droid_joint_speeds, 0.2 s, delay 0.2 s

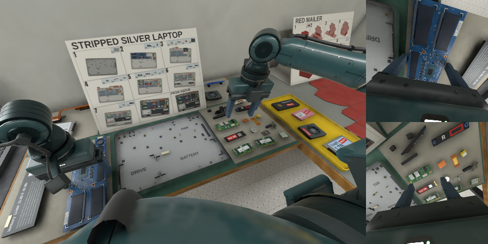R joints 89 74 -81 118 94 -97 59, 378 -328 78, -1 1 -100, -25 -97 0, 67. L joints 101 48 -106 127 -89 79 79, 349 159 22, 0 0 -100, -2 100 0, 97. Torso joints 256. Base. Head -20 46. Camera 105 -27 403, 66 -24 -72, -34 -94 0

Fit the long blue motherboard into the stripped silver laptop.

[-0.10, -0.08, -0.05, 0.00, -0.10, 0.10, -0.20, 0.13, 0.00, 0.00, 0.00, 0.00, -0.01, 0.01, 0.01, 0.29, 0.000, 0.000, 0.000, 0.00, 0.00, 0.00]
